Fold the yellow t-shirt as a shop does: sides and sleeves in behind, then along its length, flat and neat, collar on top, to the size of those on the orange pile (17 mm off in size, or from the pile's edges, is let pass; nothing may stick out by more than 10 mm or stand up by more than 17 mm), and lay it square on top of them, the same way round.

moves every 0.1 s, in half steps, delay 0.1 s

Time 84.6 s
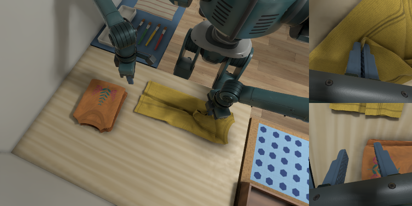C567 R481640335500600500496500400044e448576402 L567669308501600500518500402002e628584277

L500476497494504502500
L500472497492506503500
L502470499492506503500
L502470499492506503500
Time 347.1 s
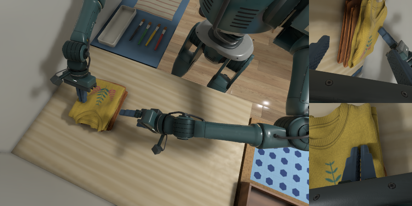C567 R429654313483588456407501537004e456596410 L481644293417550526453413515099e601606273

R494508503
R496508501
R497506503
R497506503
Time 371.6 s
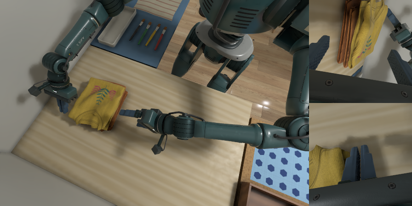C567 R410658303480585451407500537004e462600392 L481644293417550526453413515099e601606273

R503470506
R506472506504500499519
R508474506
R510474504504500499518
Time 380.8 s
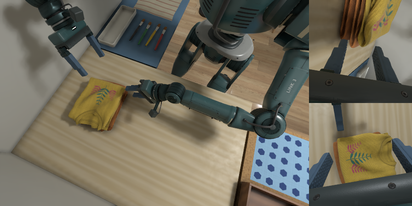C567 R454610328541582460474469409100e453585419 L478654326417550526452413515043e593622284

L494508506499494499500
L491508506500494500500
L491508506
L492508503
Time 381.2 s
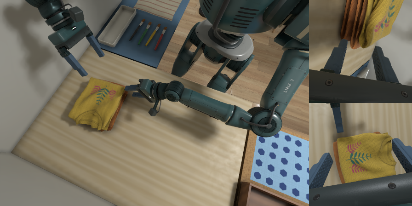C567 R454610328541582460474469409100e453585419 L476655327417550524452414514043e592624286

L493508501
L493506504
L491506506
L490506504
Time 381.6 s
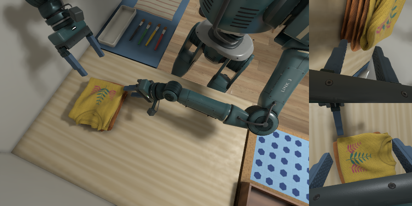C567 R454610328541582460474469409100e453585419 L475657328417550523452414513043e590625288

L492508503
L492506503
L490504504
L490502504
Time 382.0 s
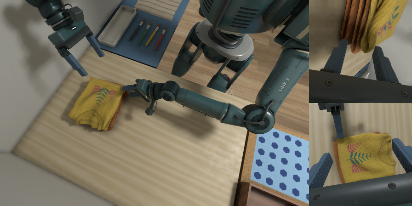C567 R454610328541582460474469409100e453585419 L473658329417550523452414513043e589625289

L490502504
L489502503
L489500503
L490500504
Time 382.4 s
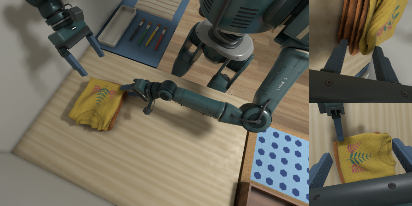C567 R454610328541582460474469409100e453585419 L471659329417550523452414513043e586626290

L493500504
L494500503
L494500503
L494500503
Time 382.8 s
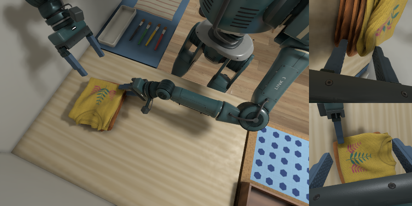C567 R454610328541582460474469409100e453585419 L469659330417550524452414513043e585625291

hold
hold
hold
L500500500499500501491
L500498500499498501484
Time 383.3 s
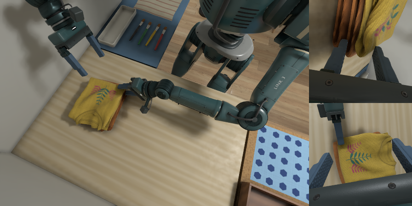C567 R454610328541582460474469409100e453585419 L468659331417550523452414514043e584625291

hold
L497498500500500500487
L496498501
L496498501
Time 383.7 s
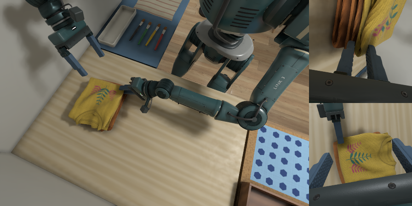C567 R454610328541582460474469409100e453585419 L468658330416550523452413514021e584626292

hold
hold
L500500500500500500494
hold
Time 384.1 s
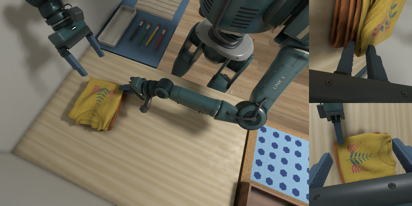C567 R454610328541582460474469409100e453585419 L467658331416550523452413514016e584626292

L497500500
hold
hold
hold
L500500500500500500494
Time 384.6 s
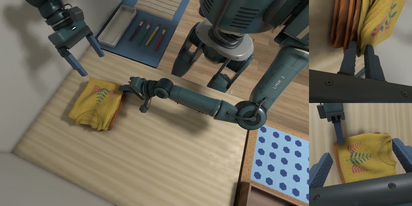C567 R454610328541582460474469409100e453585419 L467658331416550523452413514015e583626292

hold
hold
hold
L500500500500500500495
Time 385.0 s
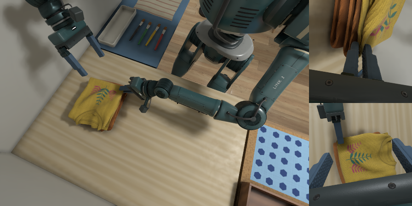C567 R454610328541582460474469409100e453585419 L467658331416550523452413514008e583626292

hold
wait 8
L501502501
L501502504
L503500506503498500500
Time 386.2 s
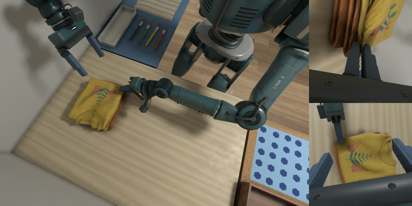C567 R454610328541582460474469409100e453585419 L467658331416550523452413514006e583626292

L501500507
L501500507500498500500
L500500508
L500500508500498500500
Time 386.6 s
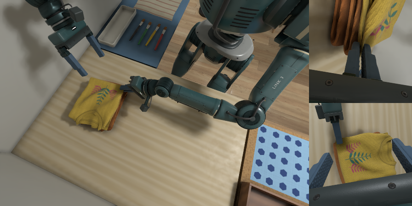C567 R454610328541582460474469409100e453585419 L467658332416550522452413513006e584627293

L500500508
L500500508
L500500506500498500500
hold
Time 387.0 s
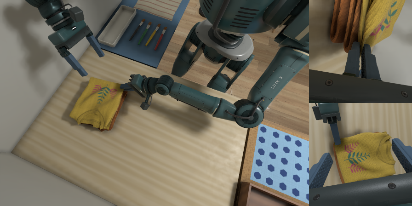C567 R454610328541582460474469409100e453585419 L467658334416550521452413512006e584628294

L500500503
hold
hold
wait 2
L500500500500500500510
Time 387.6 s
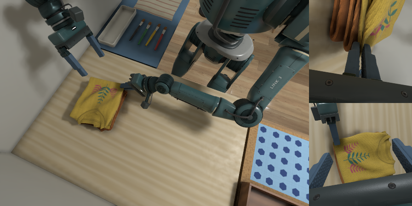C567 R454610328541582460474469409100e453585419 L467658334416550520452413512006e584629295

L500500500501500499514
hold
L501500499500500500507
L504498499
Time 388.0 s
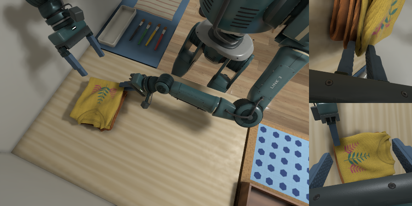C567 R454610328541582460474469409100e453585419 L467658334416550521451413511019e583629295

L507498499
L511496497
L514498497500500500504
L517498494
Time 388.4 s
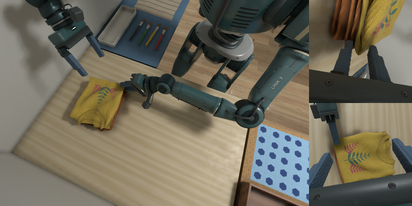C567 R454610328541582460474469409100e453585419 L469657334416550520451413512026e585629294

L521496493
L523494489
L524490482
L521486473500502497500
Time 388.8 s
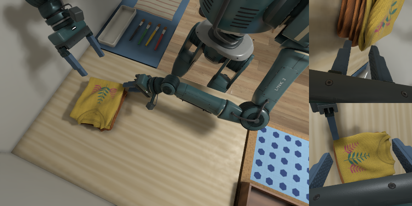C567 R454610328541582460474469409100e453585419 L473657332416550520451413512030e589629292

L519482465500504497500
L512482452499504496500
L505482439499504496500e504442456
L497484432499504496500e499438459
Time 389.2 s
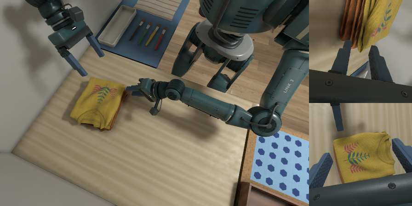C567 R454610328541582460474469409100e453585419 L477653325417552522450414513030e593624286

L492488429499502496500
L486492429500500494500
L482494431500500494500
L479496433499500496500
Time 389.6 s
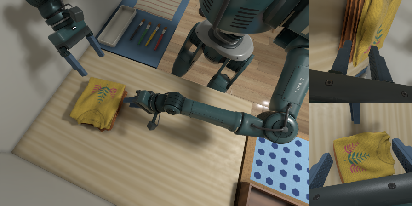C567 R454610328541582460474469409100e453585419 L476651312419554523448416515030e592612279

L476498436499500496500
L478500443
L479502450
L483502463
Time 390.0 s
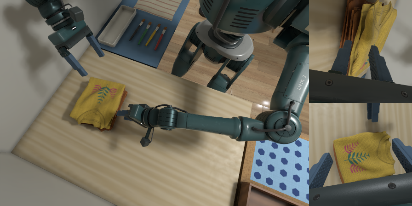C567 R454610328541582460474469409100e453585419 L471650297421557522445418515030e588607278

L486504474
hold
L497502497
L500500500
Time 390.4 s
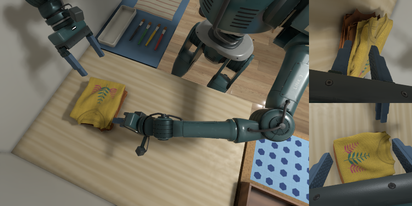C567 R454610328541582460474469409100e453585419 L468651291421557523445418515030e586608279

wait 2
L494500497
L489500497500502503500
L482502496
L477502494501502504497
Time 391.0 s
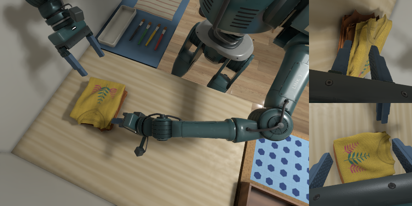C567 R454610328541582460474469409100e453585419 L467650290421557523445418515030e585608280

L476502496500504506500
L476504496500504506500
L476506498501502504500
L477506500501502504500
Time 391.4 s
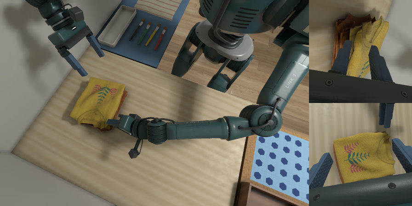C567 R454610328541582460474469409100e453585419 L462651289420554525449416516030e580611284

L480506500501502504500
L483508500501502504500
L487506501
L492504500500500503500
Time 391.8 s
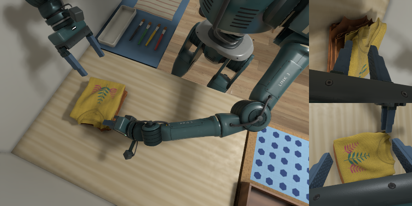C567 R454610328541582460474469409100e453585419 L458653289418551527452414516027e576613288

hold
hold
L500500500
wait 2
L500504500
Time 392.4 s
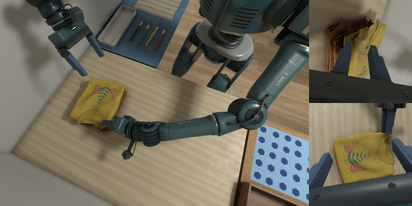C567 R454610328541582460474469409100e453585419 L456653289418550527453413516027e574614289

L499506501501502499500
L500508503
L500506503
L499506501
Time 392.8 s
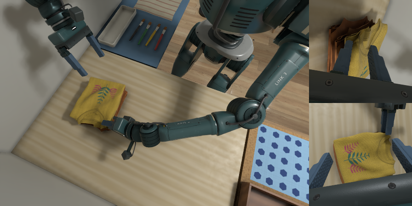C567 R454610328541582460474469409100e453585419 L456654289418550528452414516027e574614290

L497506500
L496506501
L496504501
L494500503
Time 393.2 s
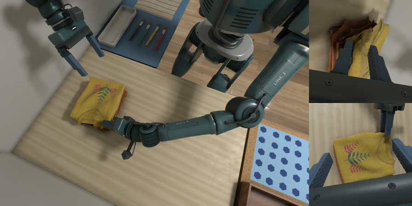C567 R454610328541582460474469409100e453585419 L456655290418550528452414516027e573615291

L492500503
L490500504
L490500504
L492498503
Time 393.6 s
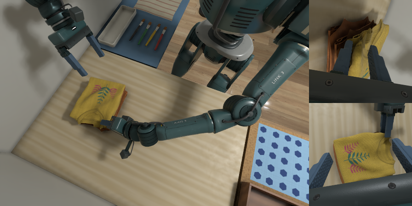C567 R454610328541582460474469409100e453585419 L454656290418550528452414516027e571615292

L493498501
L494498503
hold
hold
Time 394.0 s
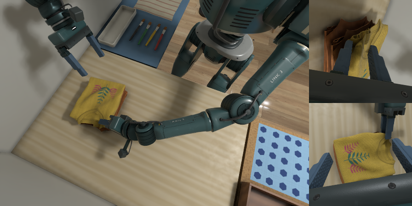C567 R454610328541582460474469409100e453585419 L453655291418550528452414516027e569614293

hold
L499500499499498501494
L499498499499498501486
hold
hold
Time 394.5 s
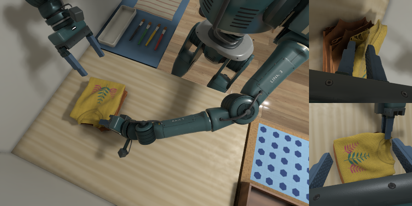C567 R454610328541582460474469409100e453585419 L452655291418550527453413516019e570614293

hold
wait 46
L500500500500500500493
hold
L500500500500500500496
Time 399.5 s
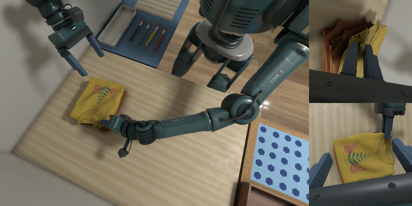C567 R454610328541582460474469409100e453585419 L453655291418550527453413516006e570614293

hold
L500500500500500500495
hold
hold
hold
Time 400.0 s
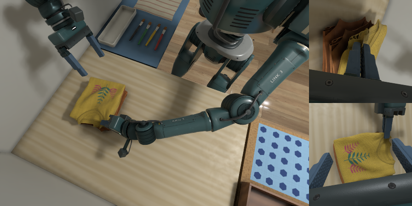C567 R454610328541582460474469409100e453585419 L453655291418550527453413516003e570614293

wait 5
L503494500
L504490501
L504482501500500497500
L506478503499500493500
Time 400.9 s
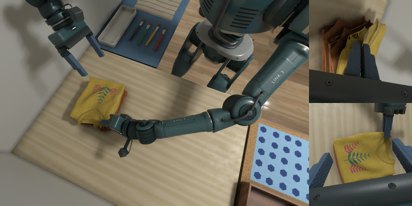C567 R454610328541582460474469409100e453585419 L453654291418550527452414516003e571614292

L507476504497500492500
L507478507497500492500
L507482504497498492500
L506488503
